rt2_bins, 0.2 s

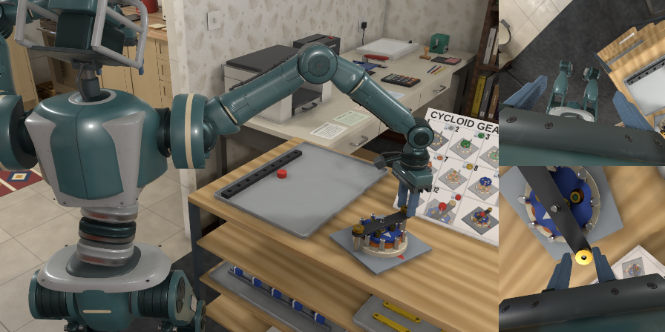R 74 -747 91, -1 0 -100, 97 26 -1, 35. L 351 28 372, 0 0 -100, 0 -100 0, 110. Base. Camera -986 -374 780, 88 2 -47, 2 -100 -1

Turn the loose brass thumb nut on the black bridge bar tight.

0 128 128 128 128 128 134 160 128 128 128 128 128 128 0 128 128 128
